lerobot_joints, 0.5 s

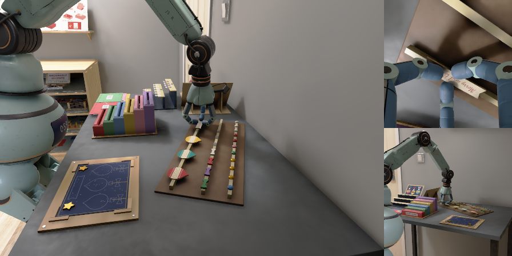R joints 14 42 89 18 40 85, 533 -100 18, 6 15 -99, -38 -91 -16, 15, tips 0 -15 131, 13 6 132, -15 7 132. Torso joints 257. Base. Camera 349 -848 336, 18 90 -40, 98 -19 2
{"j1.pos": 14.1, "j2.pos": 42.4, "j3.pos": 89.3, "j4.pos": 17.8, "j5.pos": 39.9, "j6.pos": 84.9, "grip.pos": 10, "thumb_x.pos": 0.0, "thumb_y.pos": -15.0, "thumb_z.pos": 131.1, "index_x.pos": 13.4, "index_y.pos": 5.7, "index_z.pos": 132.4, "middle_x.pos": -15.1, "middle_y.pos": 6.9, "middle_z.pos": 132.2, "t1.pos": 256.8, "forward.pos": 0.0, "left.pos": 0.0, "turn_left.pos": 0.0}

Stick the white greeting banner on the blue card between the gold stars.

{"j1.pos": 14.1, "j2.pos": 41.9, "j3.pos": 89.4, "j4.pos": 17.7, "j5.pos": 40.2, "j6.pos": 85.0, "grip.pos": 0, "thumb_x.pos": 0.0, "thumb_y.pos": -15.4, "thumb_z.pos": 131.1, "index_x.pos": 8.3, "index_y.pos": 4.8, "index_z.pos": 129.3, "middle_x.pos": -10.0, "middle_y.pos": 6.1, "middle_z.pos": 129.4, "t1.pos": 256.8, "forward.pos": -0.2, "left.pos": -0.2, "turn_left.pos": 0.0}
